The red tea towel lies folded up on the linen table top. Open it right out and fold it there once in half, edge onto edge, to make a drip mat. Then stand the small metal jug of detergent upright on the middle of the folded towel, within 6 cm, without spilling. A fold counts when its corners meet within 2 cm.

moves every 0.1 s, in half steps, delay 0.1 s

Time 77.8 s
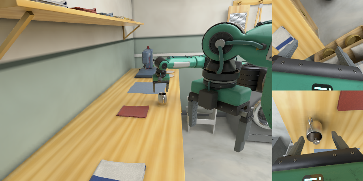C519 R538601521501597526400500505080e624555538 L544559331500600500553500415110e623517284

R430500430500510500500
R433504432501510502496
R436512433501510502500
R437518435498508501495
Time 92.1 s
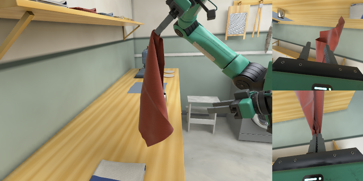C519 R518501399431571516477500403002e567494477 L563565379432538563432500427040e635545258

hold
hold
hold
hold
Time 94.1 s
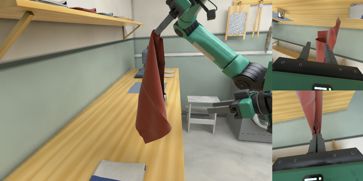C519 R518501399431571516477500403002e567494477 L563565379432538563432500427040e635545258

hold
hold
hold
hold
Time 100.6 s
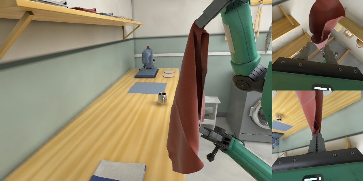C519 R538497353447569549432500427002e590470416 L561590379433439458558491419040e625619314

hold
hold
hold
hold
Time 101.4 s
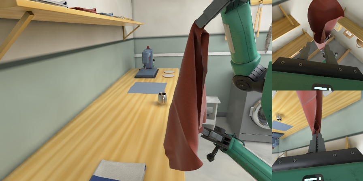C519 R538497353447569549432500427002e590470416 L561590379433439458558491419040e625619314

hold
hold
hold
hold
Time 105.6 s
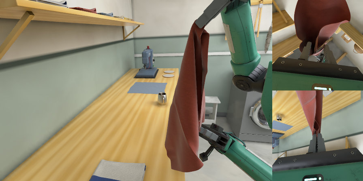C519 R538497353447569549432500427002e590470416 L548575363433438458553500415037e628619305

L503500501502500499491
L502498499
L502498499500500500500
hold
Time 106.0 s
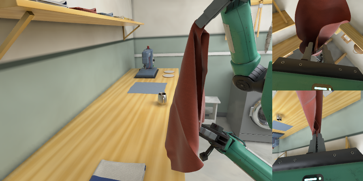C519 R538497353447569549432500427002e590470416 L548575363433439458553500415028e628619305

L503498501500500500491
hold
L502496499
L502498499500500500491
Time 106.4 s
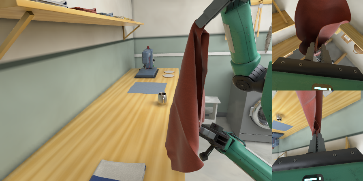C519 R538497353447569549432500427002e590470416 L548575363433439458553500415019e628619305

L502498499
L502498499500500500490
L502496499
L502496499
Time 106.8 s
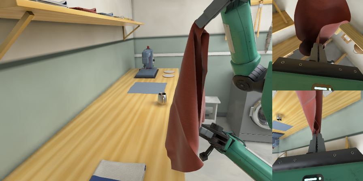C519 R538497353447569549432500427002e590470416 L548575363433439458553500415002e628619305

hold
hold
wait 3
Le514520508
Le533544525
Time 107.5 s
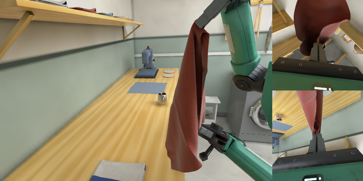C519 R538497353447569549432500427002e590470416 L548575363433439458553500415002e628619305

Le543556535
Le545556541
L503498501e545554546
Le545548550
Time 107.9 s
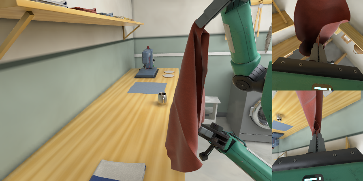C519 R538497353447569549432500427002e590470416 L548575363433439458553500415002e636630312

Le546544552
R499498505 L503496498498502501500e541536548
R477496527501494497500 L502484499494504497500e524520518
R454494552502488496500 L500470500488508491500
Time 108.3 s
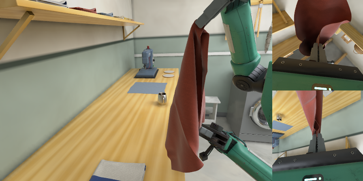C519 R538497353447569549432500427002e590470416 L548575363432439459552500415002e645639323

R439494567504484495500 L497464502483510487500
R439496570504482495500e472506567 L494464501483510487500
R439498570503482494500e473508569 L492464502483510487500
R439500570503482494500e473512569 L492464502480512486500
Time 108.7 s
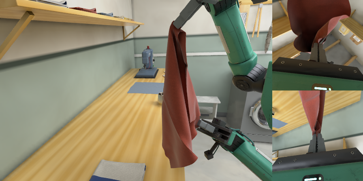C519 R526496366445570545441504420002e584471429 L546568363425441469547486413002e646639319

R434504573504480495500e471518570 L489464504480514486500
R432506574504480495500e471524570 L485466506481512483500
R432508574506480494500e465530568 L480464509481512483500
R432510574506478494500e455544570 L478466510479514484500
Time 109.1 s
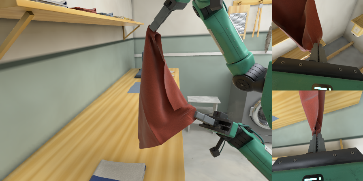C519 R511497381442572538453509412002e578474445 L543561364417447484536469412002e643636313

R432514574503478494500 L474468511479514484500
R430518575503478494500 L470470513479514484500
R432518574506478494500e461554560 L470470515478514482500
R434522573506478494500 L466472517478514482500
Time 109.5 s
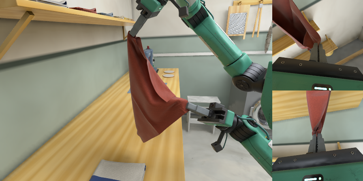C519 R496501398440574531468513406002e571483461 L537555367410456500523453415002e635627305

R431526572506478494500 L460474518478514482500
R433528571506478494500e471554546 L456476520478514482500
R434530570503478494500e469558543 L455476521478514482500
R436534569503478494500e476552539 L451480523480514481500
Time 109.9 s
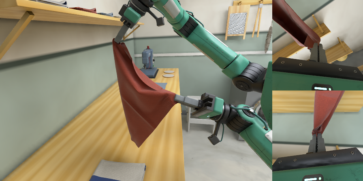C519 R480507413439576524485519403002e564495473 L528549371406469515508438422002e625611296

R435538567506478494500e484544532 L448482525480514481500
R438540565506478494500e485540527 L446484526478512482500
R441540562504480495500e488538523 L444486527478512482500
R443542561504480495500 L443486528478514482500
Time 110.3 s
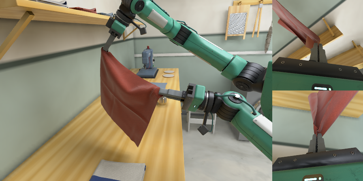C519 R466516428440578517502522402002e560505481 L516546376405485527492427433002e616590290

R445546557504480495500 L442488531478514482500
R447548556503480494500 L439490530481512483500
R449548555504480495500 L437494531481512483500
R451548551504480495500e485526497 L437496531482512485500
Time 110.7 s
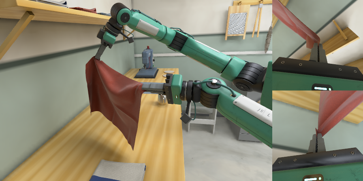C519 R453526441442581510517524405002e558513485 L502543383407501537477419446002e610567292

R454546548504482495500e483522491 L437496531482512485500
R459544545504482495500e481524488 L440498532482510485500
R463544540504484495500e480524486 L444498527484510488500e489408585
R467542535502486496500e480522481 L449498524487508489500e486452589
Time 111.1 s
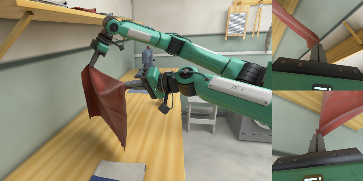C519 R442537451444583504532526409002e555518485 L488543389412517544464416459002e606543304

R480526521502492499500 L467496514492504493500
hold
R506494499
hold
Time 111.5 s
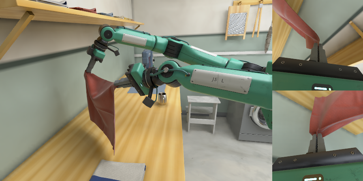C519 R436544457446584502538526411002e553521483 L479543393414524545458416466002e604536316

R504496500500498500500
hold
L505502504
L508500502
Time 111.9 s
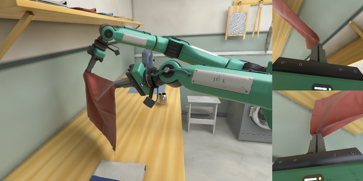C519 R436543457446584501539526412002e553521483 L480543393414524545458416466002e604536315

L510500501
hold
hold
L504498500
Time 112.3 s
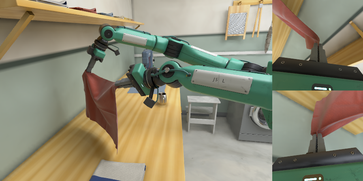C519 R437543457446584501539526412002e553521483 L480543393414524545458416466002e604536315

hold
hold
hold
hold
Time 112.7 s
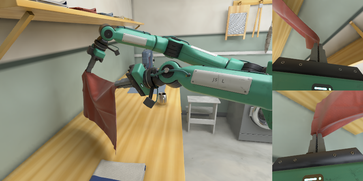C519 R436543457446584501539526412002e553521483 L480543393414524545458416466002e604536316

hold
hold
hold
hold
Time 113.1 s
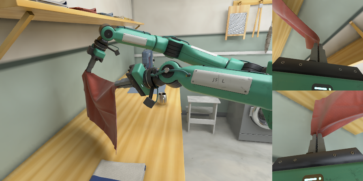C519 R436543457446584501539526412002e553521483 L480543393414524545458416466002e604536316

hold
R508502502502500499500 L510502501499502498500
R519524517505502497500 L526526513493508500500
R532550532510502497500 L543552526486514499500
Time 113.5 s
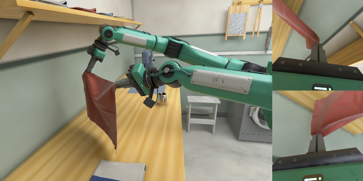C519 R437543457446584502539527412002e553521484 L480543394415525546458416466002e604536316

R540564542511502496500e513544550 L551566533481516499500
R543566542511502496500 L553568536480516498500
R548568539511502496500 L556570533483516498500
R552568535510502497500 L559570531485514497500e500514488
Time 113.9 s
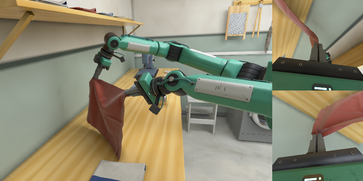C519 R444556465448585509538532413002e557529495 L489556400420531551454413481002e605539312

R556568533510502497500 L562572531485514497500e499512494
R557568534509502495500 L561570534486514499500e498518497
R556570537509502495500e527554542 L560570532486514499500e497522499
R555570535510502497500 L560570532486514499500e497518502
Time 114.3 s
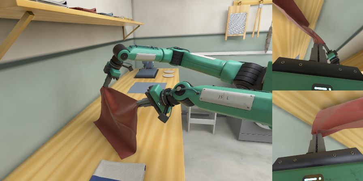C519 R455571472451585516537537415002e564538506 L500572407426538555452412496002e605543308

R555570535510502497500 L560572532485512497500e498520504
R555568535510502497500 L560570532485512497500e494524510
R557570534510502497500 L560570532486514499500e495518512
R557570534509502495500 L558570533486514499500e495522515
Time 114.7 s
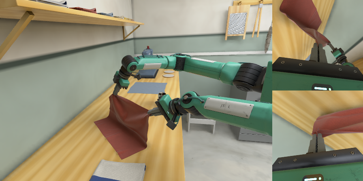C519 R466587480453585523537542417002e571549515 L512587414431545557451413510002e604548308

R555570535509502495500 L558570533486514499500e494524517
R554570534510502497500 L557568532485512497500e495520519
R557570534510502497500 L560568532485512497500e496514521
R555566535510502497500e539526524 L560566532486514499500e496514525
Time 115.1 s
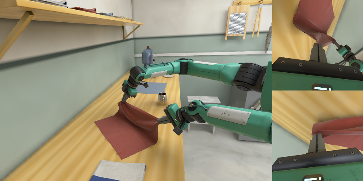C519 R477602487456585529537547420002e580558522 L524602421438552559452416524002e603553310

R551556533508502498500 L554556529486514499500e495512524
R549544529508502498500 L548546523487512498500e494504526
R548538528508502498500 L546540520487510498500e494498526
R546536529508502498500 L544538521488510500500e496496525
